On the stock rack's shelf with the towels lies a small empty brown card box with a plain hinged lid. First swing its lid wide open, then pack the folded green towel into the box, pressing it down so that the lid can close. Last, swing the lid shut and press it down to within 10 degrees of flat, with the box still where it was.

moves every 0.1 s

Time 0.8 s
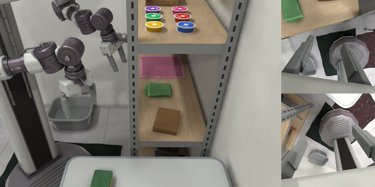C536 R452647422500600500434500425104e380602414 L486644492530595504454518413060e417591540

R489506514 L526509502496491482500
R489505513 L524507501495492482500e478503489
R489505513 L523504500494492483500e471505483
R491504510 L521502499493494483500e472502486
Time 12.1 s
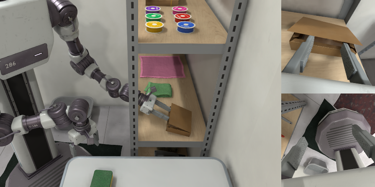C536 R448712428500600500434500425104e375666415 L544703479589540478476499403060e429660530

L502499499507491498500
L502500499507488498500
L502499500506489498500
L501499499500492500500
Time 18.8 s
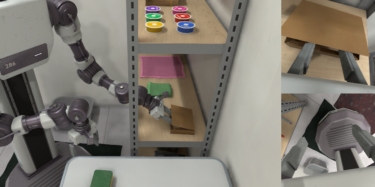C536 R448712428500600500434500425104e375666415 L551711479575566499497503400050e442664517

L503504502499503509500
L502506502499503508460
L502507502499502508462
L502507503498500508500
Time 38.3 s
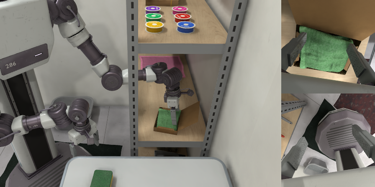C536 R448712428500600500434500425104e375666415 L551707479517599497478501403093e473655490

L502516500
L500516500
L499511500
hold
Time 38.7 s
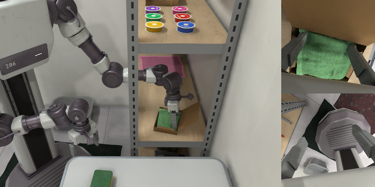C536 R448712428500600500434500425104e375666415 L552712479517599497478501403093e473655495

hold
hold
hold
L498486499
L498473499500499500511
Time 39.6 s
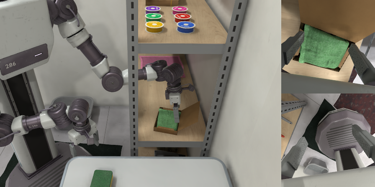C536 R448712428500600500434500425104e375666415 L552700479517598496493497400104e473654486

L503481497494467501500
L504483497493465501500
L504485498494466500500
L505486498494466500500
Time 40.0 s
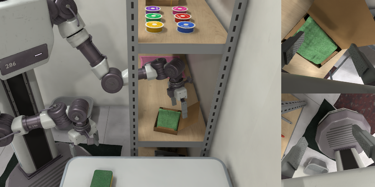C536 R448712428500600500434500425104e375666415 L554694478518598496538489408104e473654483

L504487498494466501500
L504488498493466501500
L505487498493466500500
L506487497494466500500
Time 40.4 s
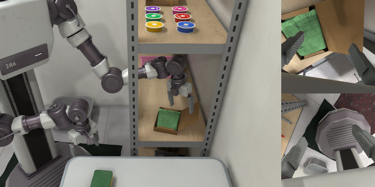C536 R448712428500600500434500425104e375666415 L556690477519598495575482437104e474653483

L508488497494466500500
L509491497494467501500
L510496497495474500500
L513499497496481500500
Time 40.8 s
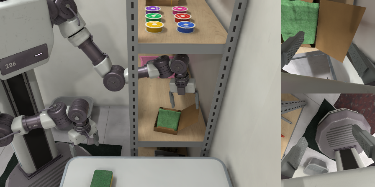C536 R448712428500600500434500425104e375666415 L560687476520598496594480473104e477652484

L517504495
L520507495499497500500
L514506496
hold
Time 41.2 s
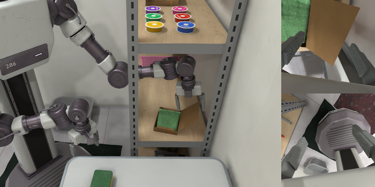C536 R448712428500600500434500425104e375666415 L567690474520598496596480478104e482648486

L500498500500500499500
hold
hold
hold
L500510499
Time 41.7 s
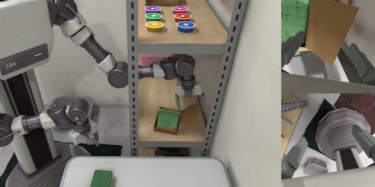C536 R448712428500600500434500425104e375666415 L567690475520598496595479478104e482648486

L502521499
L501527499500501500500
L499523500
L492510501
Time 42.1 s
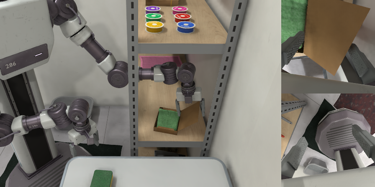C536 R448712428500600500434500425104e375666415 L568699474520598496595479478104e481648487

L484497503
L480486504
L478483505
L478482505
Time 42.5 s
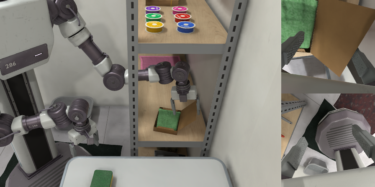C536 R448712428500600500434500425104e375666415 L561696476521598495595479477104e476653486

L477484506
L475485506e486507491
L474487506
L473489506
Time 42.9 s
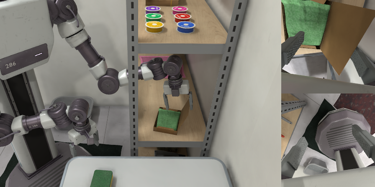C536 R448712428500600500434500425104e375666415 L552690478521598495595479478104e469656483

L475492505
L483495504
L492498502
hold
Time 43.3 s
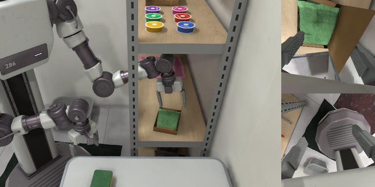C536 R448712428500600500434500425104e375666415 L546688480521598495595479478104e464658481

hold
hold
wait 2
L500498500
hold
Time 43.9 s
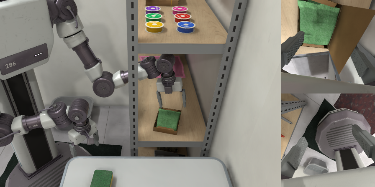C536 R448712428500600500434500425104e375666415 L546688480520598495595479477104e464658481

hold
hold
L487499502
L475500505499501500500
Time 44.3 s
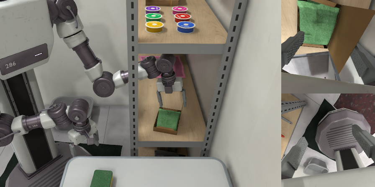C536 R448712428500600500434500425104e375666415 L545688480520598495595479477104e464658481

L467502507
L468505508
L470510507
L471515507501500501500
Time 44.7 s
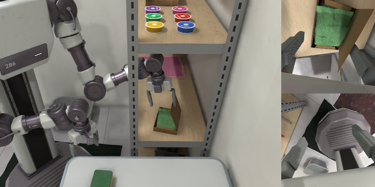C536 R448712428500600500434500425104e375666415 L533690482520598494595479477104e453662479

L473518507501500503500
L476521506501500504500
L480524504501500505500
L483527504501500505500
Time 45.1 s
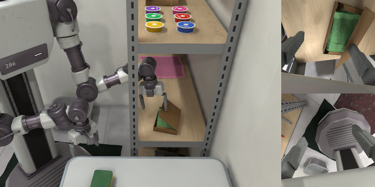C536 R448712428500600500434500425104e375666415 L524699485516599496596483477104e444665480

L488524503501500504500
L492521502
L496515500501500501500
L497512500
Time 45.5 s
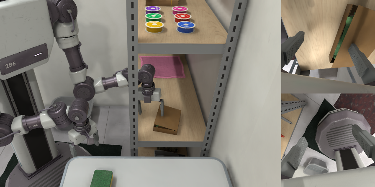C536 R448712428500600500434500425104e375666415 L520708486512599497596488476104e441666483

L499509500
L499509500
L499505500
hold
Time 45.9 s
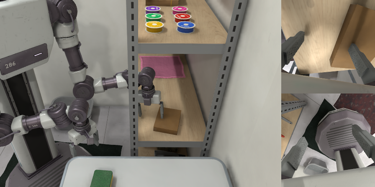C536 R448712428500600500434500425104e375666415 L520711486512599497596487476104e440666485

hold
hold
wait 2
Le500501505
Le499502510
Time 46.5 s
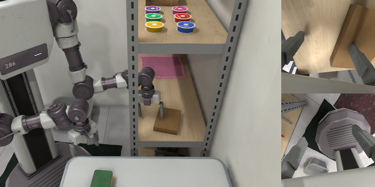C536 R448712428500600500434500425104e375666415 L520711485513599497596487476104e440666486

Le499502513
Le500501514
Le501500514
Le502500514
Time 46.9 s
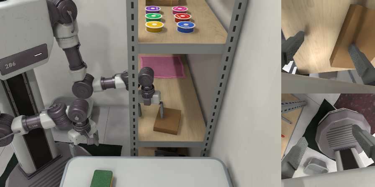C536 R448712428500600500434500425104e375666415 L520711485513599497596487476104e439667490

L498494500
L498484500
L498475501499500498500e503499505
L496471503499500496500e497500505
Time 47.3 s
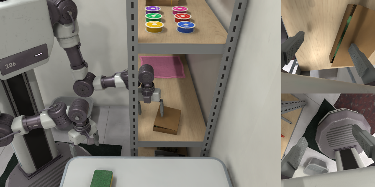C536 R448712428500600500434500425104e375666415 L520706486513599497596487476104e440667493

L492470507498500492500e487502502
L489468511497500488500
L487467513496500486500
L486466514497500485500
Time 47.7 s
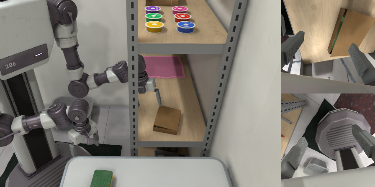C536 R448712428500600500434500425104e375666415 L517694489527596493593472477104e432668492

L489474511498500489500
L494486506499499494500
hold
L499500500500500500500
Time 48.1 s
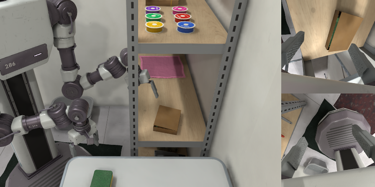C536 R448712428500600500434500425104e375666415 L514687492537593491590462479104e427668489

hold
hold
L499499500
hold
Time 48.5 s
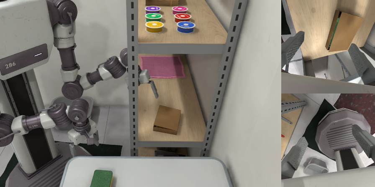C536 R448712428500600500434500425104e375666415 L514687492536593491590463478104e427668489

hold
hold
hold
hold
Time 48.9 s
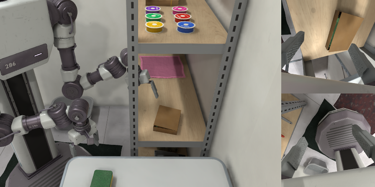C536 R448712428500600500434500425104e375666415 L514688492536593491590463478104e427668489

hold
hold
hold
hold
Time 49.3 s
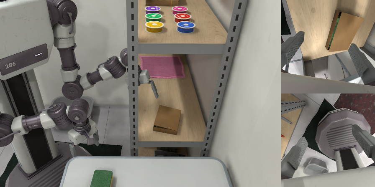C536 R448712428500600500434500425104e375666415 L514688492536593491590463478104e427668489

done
